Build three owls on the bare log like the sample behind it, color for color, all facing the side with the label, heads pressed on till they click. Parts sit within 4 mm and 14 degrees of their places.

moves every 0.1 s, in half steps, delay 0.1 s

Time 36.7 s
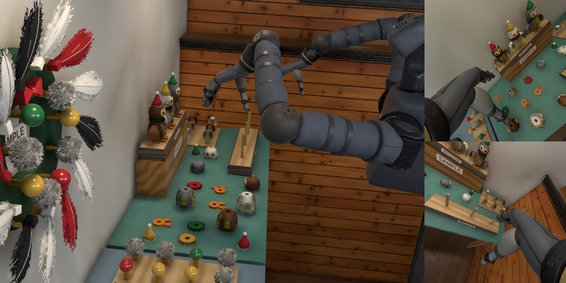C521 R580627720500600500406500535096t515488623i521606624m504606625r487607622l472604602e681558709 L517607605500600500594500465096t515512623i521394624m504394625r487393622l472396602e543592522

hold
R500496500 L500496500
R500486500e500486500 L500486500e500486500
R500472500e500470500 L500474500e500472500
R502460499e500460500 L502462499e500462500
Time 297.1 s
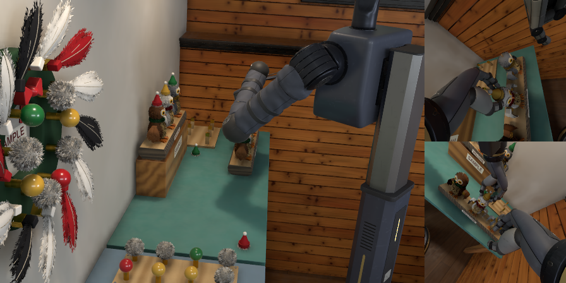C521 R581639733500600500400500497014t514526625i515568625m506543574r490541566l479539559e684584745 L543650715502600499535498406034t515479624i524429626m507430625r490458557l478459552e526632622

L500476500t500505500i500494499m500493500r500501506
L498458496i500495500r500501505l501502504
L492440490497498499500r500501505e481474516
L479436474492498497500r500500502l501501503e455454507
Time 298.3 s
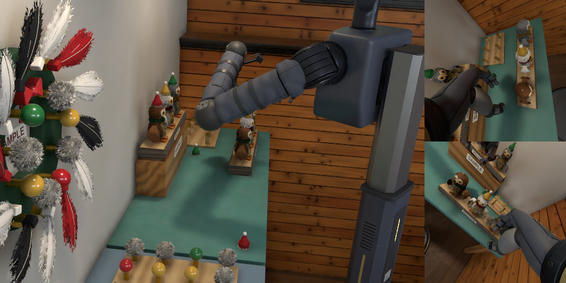C521 R581640733500600500400500497014t514526625i515568625m506543574r490541566l479539559e684584745 L522635679513596474541471413047t515484624i524422625m507422625r490460566l478461560e504616603

L464524391486494493500
L471526391490494496500
L474528389492494497500
L479530390492494497500
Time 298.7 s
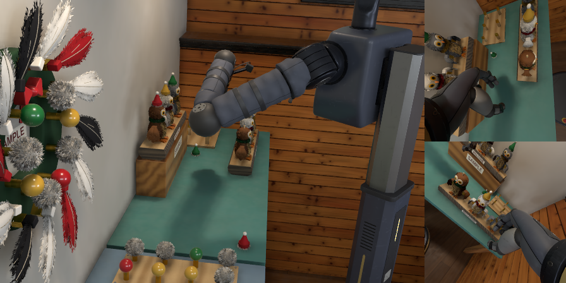C521 R581640733500600500400500497014t514526625i515568625m506543574r490541566l479539559e684583745 L514641652519592466543461419047t515484624i524422625m507422625r490460566l478461560e501610572

L484532388495494498500
L489532388497494499500
L493532388500494500500
L498534389503494501500
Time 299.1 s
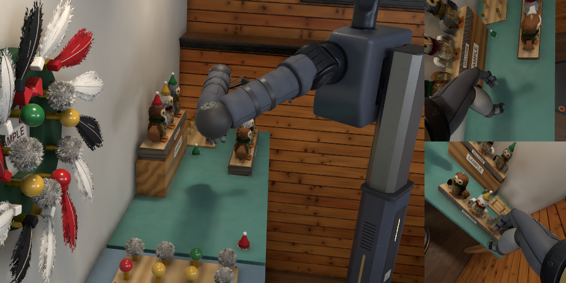C521 R581639733500600500400500497014t514526625i515568625m506543574r490541566l479539559e684583745 L512648630521591465546459421047t515484624i524422625m507422625r490460566l478461560e505602551

L503534386503494503500
L506534387506492504500
L509536389509492505500e543330467
L514534391509494507500
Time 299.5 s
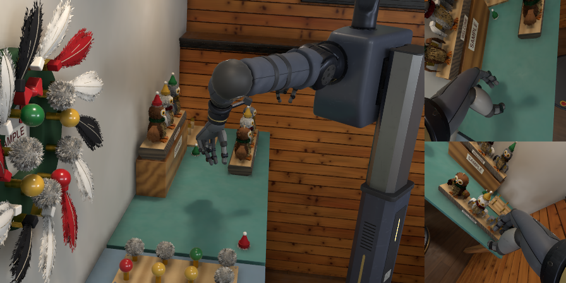C521 R581639733500600500400500497014t514526625i515568625m506543574r490541566l479539559e684583745 L513657603520593470552464422047t515484624i524422625m507422625r490460566l478461560e517561529

L518532396512494508500
L522532400512494508500
L522530411512496508500
L523528419512496508500
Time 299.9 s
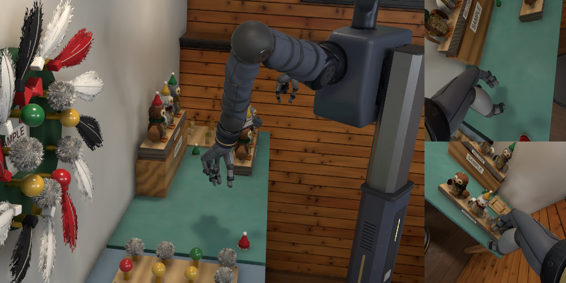C521 R581640733500600500400500497014t514526625i515568625m506543574r490541566l479539559e684583745 L516663584516596478557473422047t515484624i524422625m507422625r490460566l478461560e524547527

L527528422510496509500
L530526425510496509500
L531526427512496508500
L534530424513496510500
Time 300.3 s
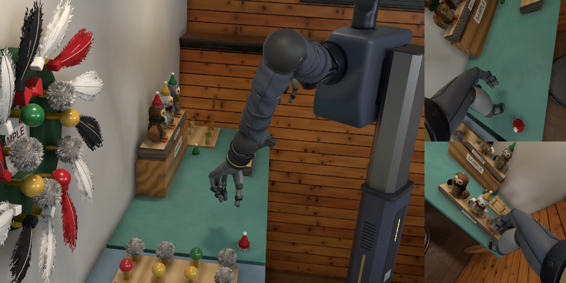C521 R581639733500600500400500497014t514526625i515568625m506543574r490541566l479539559e684583745 L521669567510599487561484422047t515484624i524422625m507422625r490460566l478461560e541548516

L541534416513496512500
L544534422515496511500
L536528444512498508500
L521518468507500506500
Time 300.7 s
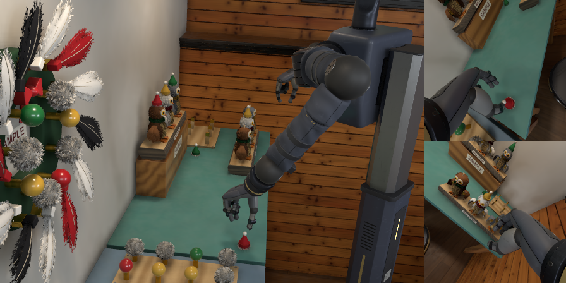C521 R582639733500600500400500497014t514526625i515568625m506543574r490541566l479539559e684583745 L530676551502600498564498423047t515484624i524422625m507422625r490460566l478461560e574559507

L508508488
L499502498
hold
hold
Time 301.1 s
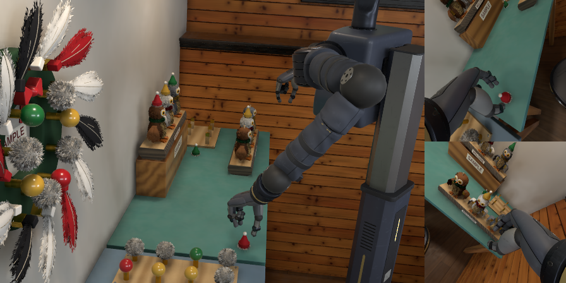C521 R581640733500600500400500497014t514526625i515568625m506543574r490541566l479539559e684583745 L531677548500600500563500423047t515484624i524422625m507422625r490460566l478461560e583563507

L500494500500508500500
L500490500500520500500
L499490498500536500500
L500492500500548500500
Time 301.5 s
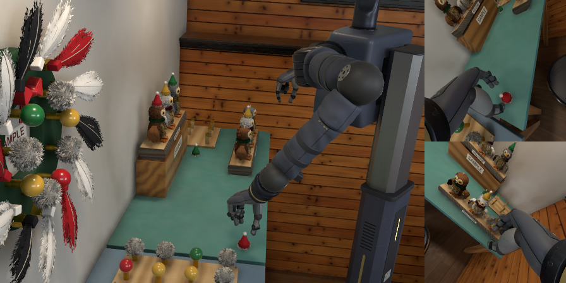C521 R582639733500600500400500497014t514526625i515568625m506543574r490541566l479539559e684583745 L531676548500600500555500416047t515484624i524422625m507422625r490460566l478461560e581562507

L500496500500556500500
L499498498500560500500
L499500498499562498500
L498500501499560498500
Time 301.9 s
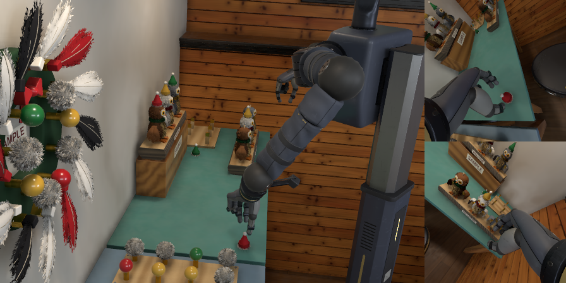C521 R581639733500600500400500497014t514526625i515568625m506543574r490541566l479539559e684583745 L531675548499600500515500401047t515484624i524422625m507422625r490460566l478461560e570560507

L498504501500558500500
L500506500500552500500
L500508500500540500500e465512505
L500510500500526500500e476512503
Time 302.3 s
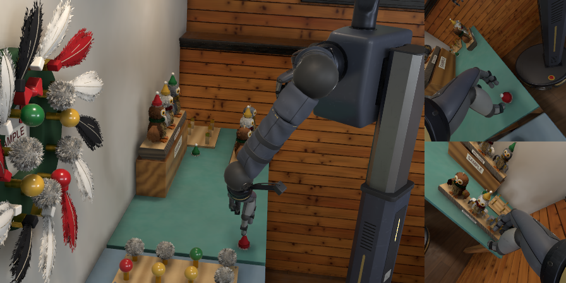C521 R581640733500600500400500497014t514526625i515568625m506543574r490541566l479539559e684583745 L531676548500600500474500404047t515484624i524422625m507422625r490460566l478461560e557560508

L500506500500514500500e482506503
hold
hold
hold
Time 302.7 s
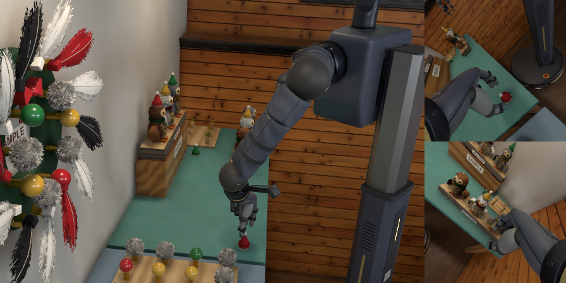C521 R581639733500600500400500497014t514526625i515568625m506543574r490541566l479539559e684583745 L531677548500600500465500406047t515484624i524422625m507422625r490460566l478461560e554561509

L501518502t500496500i500504500m500504500
L501536502i500505500
L500548500t500496500i500505500m500504500
L500552500t500496500i500505500m500504500
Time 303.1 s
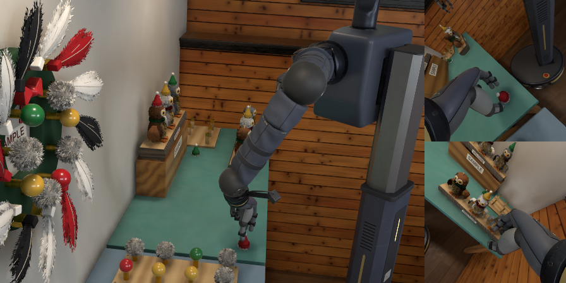C521 R581639733500600500400500497014t514526625i515568625m506543574r490541566l479539559e684583745 L531682548500600500465500406040t515481624i524426625m507425625r490460566l478461560e552564509

L500540500i500505500m500504500
L500520500t499497500i500505500m500504500
L500506500t499497500i500505500m500504500
Lt500497500i500505500m500504500
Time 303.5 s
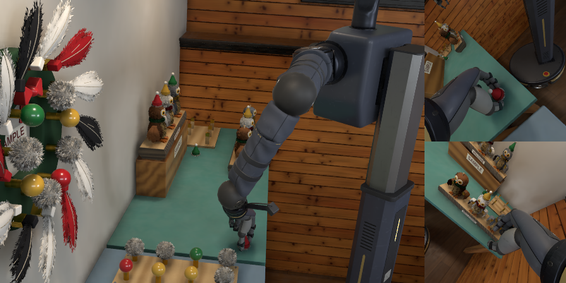C521 R581639733500600500400500497014t514526625i515568625m506543574r490541566l479539559e684583745 L531690548500600500465500406030t515477624i524433625m507431625r490460566l478461560e547570510

L500500500t500496500i500505500m500504500
Lt500496500i500506500m500504500e504502498
Lt500501500i500500499m500504500
Lt501498500i500502499m499500500
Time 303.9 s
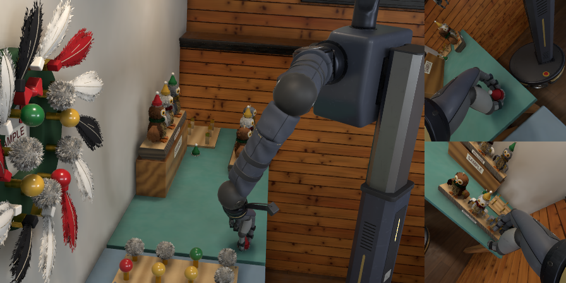C521 R581639733500600500400500497014t514526625i515568625m506543574r490541566l479539559e684583745 L531690548500600500465500406026t515476625i524437626m507435625r490460566l478461560e548571510

Lt501492498i499504499m500501499r500500499l501500499
Lt501488498i499506499m500502499r500500497l501500497
L501498502t501491498i499505499
L499488507i499506499m500503499r500500497l501500497
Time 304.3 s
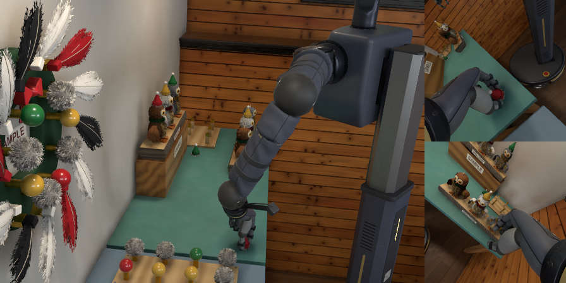C521 R581639733500600500400500497014t514526625i515568625m506543574r490541566l479539559e684583745 L531690548500600500465500406023t515474624i524437626m506435625r490460563l479461557e548570510

L494476517m500504499r500500497
L488468544i499506498l500500498
L480464573t501492499r500500497l500500498e472480511
L478460593499502498500t501491498l500500498e463482515
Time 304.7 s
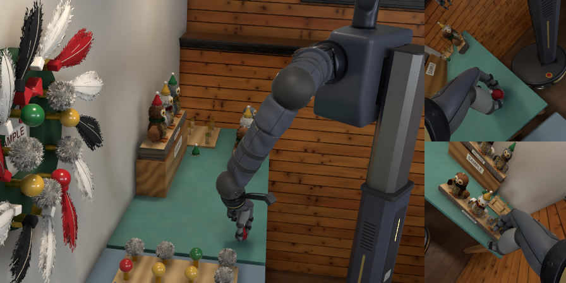C521 R581639733500600500400500497014t514526625i515568625m506543574r490541566l479539559e684583745 L529684555500600500465500406022t515474624i524438626m507436625r490460561l479461555e546567510

L479456603r500499497l500499498
L481456607500502500500l500499498
L486456609r500499498
L489458610t500491498r500499499l500499499
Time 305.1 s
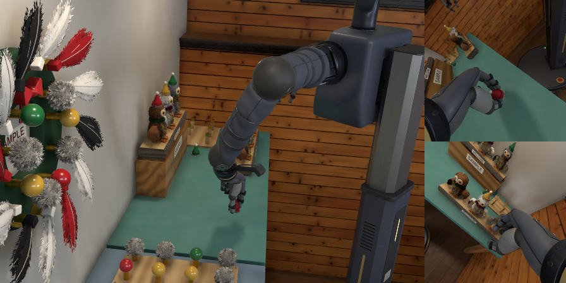C521 R581639733500600500400500497014t514526625i515568625m506543574r490541566l479539559e684583745 L525675578500600499463499407021t515473624i524438625m507436625r490459558l479460552e536563515

L491458610i499506498r500499499
L495458610500502500500
L498458611t501491498r499499499l500499499
L500458610m499504499
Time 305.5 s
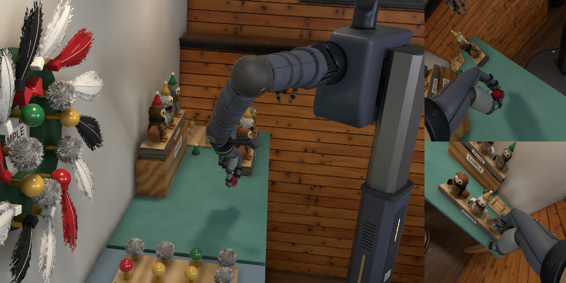C521 R581639733500600500400500497014t514526625i515568625m506543574r490541566l479539559e684583745 L523666602500600499462499408021t514473624i523438625m507436625r490458557l478459551e525565522

L502460611500500500500t502490498r500499499
L507460612
L508460611500500500500
L512462609e441548578
